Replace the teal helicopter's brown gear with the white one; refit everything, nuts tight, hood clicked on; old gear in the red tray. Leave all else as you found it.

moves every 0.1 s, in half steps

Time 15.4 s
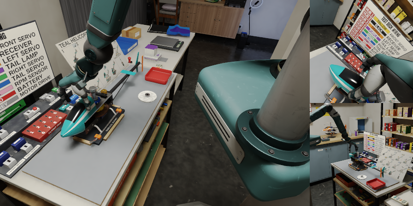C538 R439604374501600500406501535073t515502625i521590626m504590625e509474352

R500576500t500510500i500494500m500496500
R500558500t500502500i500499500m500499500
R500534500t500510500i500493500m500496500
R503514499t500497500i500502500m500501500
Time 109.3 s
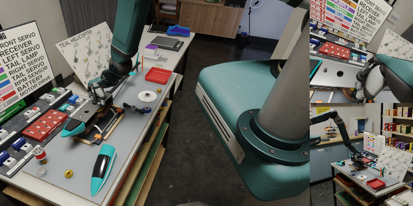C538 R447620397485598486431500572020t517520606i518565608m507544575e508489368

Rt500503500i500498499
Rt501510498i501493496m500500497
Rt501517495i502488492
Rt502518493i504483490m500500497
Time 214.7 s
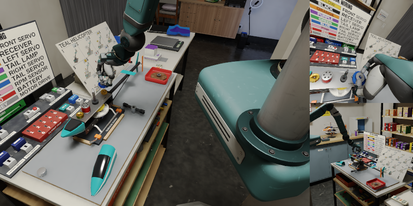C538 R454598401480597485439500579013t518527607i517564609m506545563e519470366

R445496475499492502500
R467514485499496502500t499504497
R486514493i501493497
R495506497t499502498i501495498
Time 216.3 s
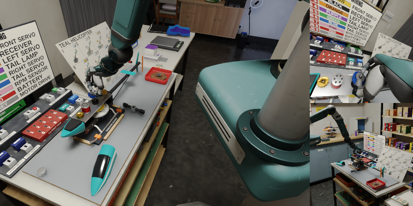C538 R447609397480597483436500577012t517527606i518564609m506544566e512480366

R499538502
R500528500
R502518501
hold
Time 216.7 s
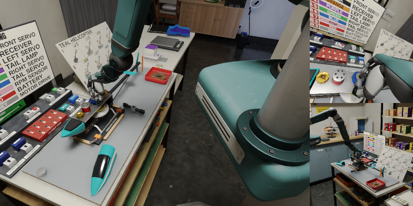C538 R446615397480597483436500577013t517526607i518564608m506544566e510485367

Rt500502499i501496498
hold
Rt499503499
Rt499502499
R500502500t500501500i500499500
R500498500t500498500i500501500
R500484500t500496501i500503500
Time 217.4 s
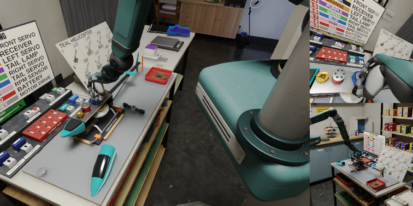C538 R447615397480597483436500577013t518526607i518564609m506544566e510485367

R503472502t499494500i499505500
R525470512498510506500t498490500i498513499m500500504
R554484524495524511500t498493500m500500506
R586512541489538519500t499496500m500500506
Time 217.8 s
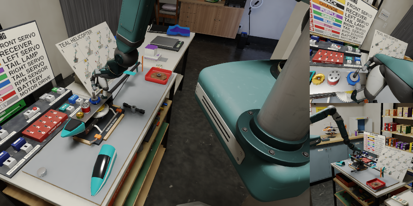C538 R451610400475595483442499581028t516517607i516576608m506544570e513480369

R608540551489548524500m500500504
R617562555488552528500
R612576552489550527500
R593586541493540522500m500500501
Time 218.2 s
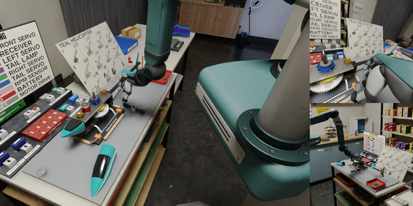C538 R473621410453587488473499596030t516516607i516578607m506544574e518490381

R568588532494530515500
R541578521498518511500
R523562513499508504500
R511536505
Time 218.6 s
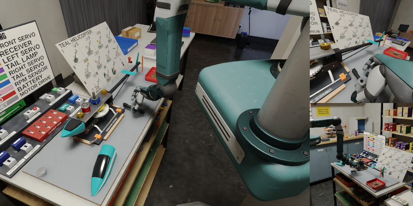C538 R482637415445583493488500599030t516516607i516578607m506543574e519507388

R505512503500502500500
hold
R502500501
R501502498t500503499i500495500
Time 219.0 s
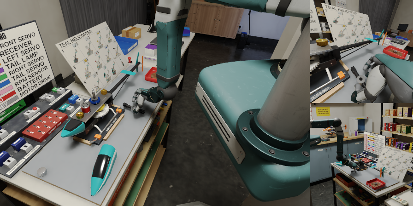C538 R482638415444583493489500599030t516516607i516578607m506543574e520509389

R500514500t501504499
R500524500t501505499i501495500
R500524500t501505500i501495500
R500518500i500495500
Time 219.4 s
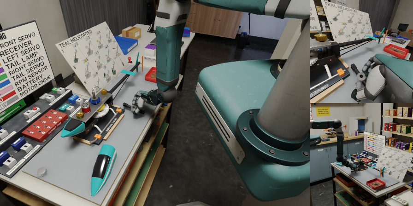C538 R482642415444583493488500599022t517521606i517572608m506543574e519512389

R500510500i500495500
Rt500501500i500495500
Rt500503500i500495500
Rt500503500i500495500
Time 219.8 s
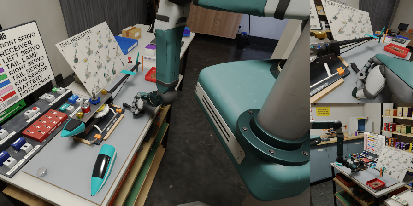C538 R482643415444583493488500599016t517524607i517566608m506543574e519514389

Rt501504500i501495500
Rt501504500i501495500
Rt500500499i500499499
Rt500503498i501496497m500500498
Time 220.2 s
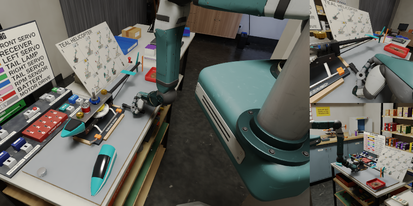C538 R482643415444583493488500599012t517526607i518563609m506543574e519514389

Rt500506497i501494496m500500497
Rm500500497
Rt500506498i501491496m500500497
R500498500m500500497
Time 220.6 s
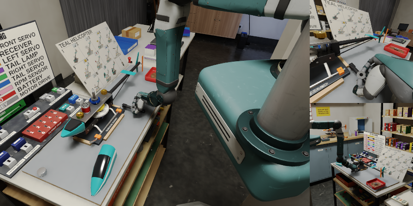C538 R482643415444583493488500599010t517529606i518564608m506544571e519514389

R500492500m500500497
R498468499i502491496m500500497
R497438498500498500500
R486410493500496500500m500500497
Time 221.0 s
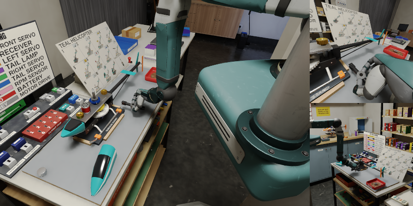C538 R482637415444583493488500599010t517529606i518564608m506544567e519507388

R471394485500494500500
R455390477500490500500m500500497
R443396471500486500500
R432404466500484500500
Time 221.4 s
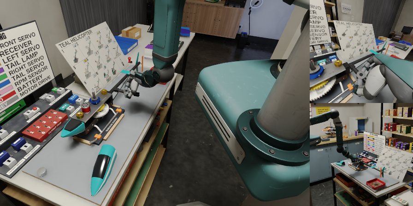C538 R474615411445583490482500598010t517529606i518564608m506544564e519486381

R422410462500484500500m500501499
R414420459500482500500
R414432456500482500500
R419446459500484500500
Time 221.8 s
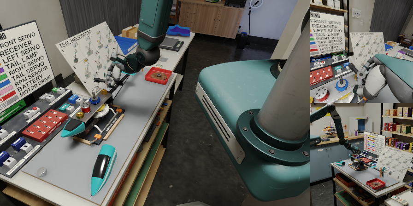C538 R458599403447583483470500595010t517529606i518564608m506545563e518473370

R430464464500486500500
R449490472500490500500
R469510481
R486514493499498502500
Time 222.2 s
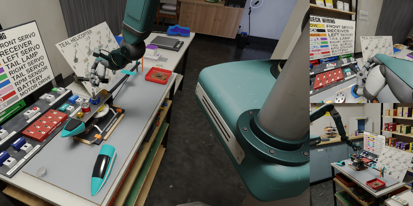C538 R447596397448583479463500593010t517529606i518564608m506545563e516472365

R495506497
hold
hold
R500504500
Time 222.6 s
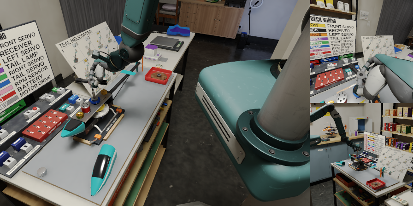C538 R446596397448583479463500593010t517529606i518564608m506545563e515473365

R500510500
R500518500
R501522498
R500524500
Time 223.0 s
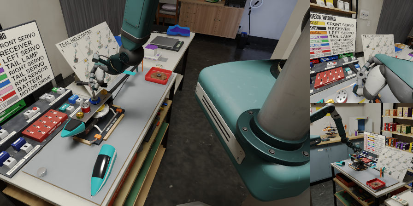C538 R446600397448583479463500593010t517529606i518564608m506545563e514476366

R500528500
R502536501
R502542501
R502532501
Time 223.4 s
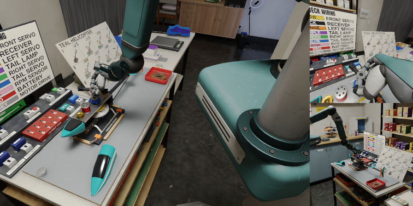C538 R446607397448583479462500593010t517529606i518564608m506545563e511482367

R500520500
hold
hold
hold
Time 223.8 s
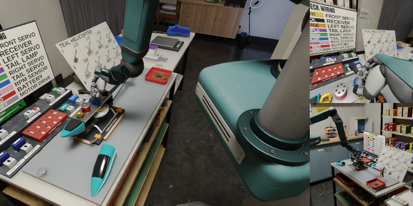C538 R446609397448583479462500593010t518529606i518564608m506545563e510484368

R502500501t500503499i501492496
R502496501t500501500i500497499
R502482501t500499500i500501500
R499468497501498498500t499497500i500503500
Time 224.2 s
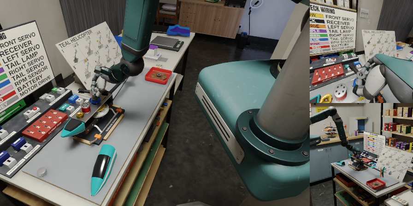C538 R446607397448583479462500593012t518528607i518565609m506545563e511483368

R493462488502494497500t499494501i500505500
R483466472504486493500t497486502i498515499m500499505
R466484443512472486500t498489501i498512499m500498507
R449504415518458481500t499494499m500498507
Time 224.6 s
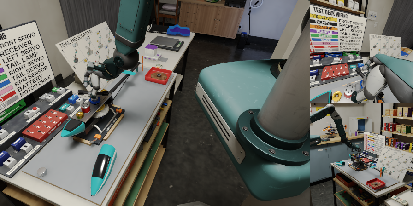C538 R442602389457587477449497586030t515515608i516578608m506543568e511477363

R438522395522448479500m500500506
R433532385525442478500t501500499m500501504
R435540383526442479500m500501503
R435546383525442481500i500499500
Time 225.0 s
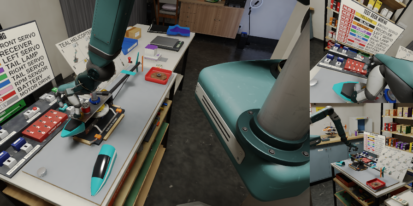C538 R430610366480596481419495558031t516515607i516579608m506543574e504482352

R436556384524444482500
R438562388523446484500
R443572396523448487500
R449580405520454489500
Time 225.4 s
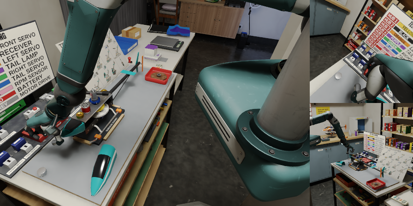C538 R418623345496600494403498523030t516515607i516578608m506543574e496495340

R463586426514464493500
R474584449511476495500
R488572472506486499500
R496556488
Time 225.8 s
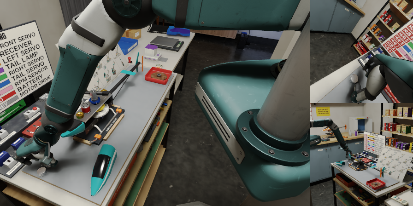C538 R413639336501600500400501508030t516515607i516578608m506543574e493513334

R501532496
R501512498
hold
hold
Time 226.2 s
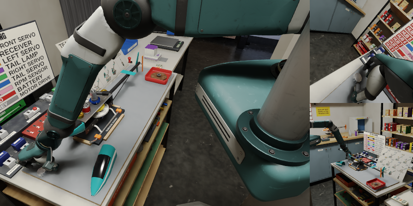C538 R414642336500600500400500508030t516515607i516578608m506543574e493517333

R501512498t500505499i500496500
R502524497
R502528497t501505500i501495500
R501520498t501504500i501495500
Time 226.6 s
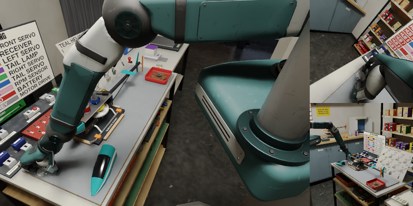C538 R414646335500600500400500508023t516521606i517573608m506543574e493521333

Ri501495500
Ri500495500
R500500500t500501500i500495500
Rt500503500i500495500
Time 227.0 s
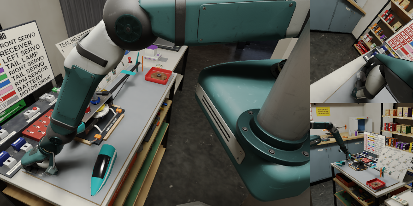C538 R414647335500600500400500508017t517523606i517567608m506543574e493522333

Ri501495500
Rt501504500i501495500
Rt500500499i500499499
Rt500502499i500497498m500500499
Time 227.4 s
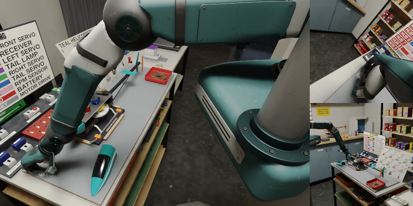C538 R414647335500600500400500508014t517525606i518564608m506543574e493522333

Rt500504498i501495497m500500497
Rt500505499
Rt500506498i501493497m500500497
R500498500t500505498m500500497
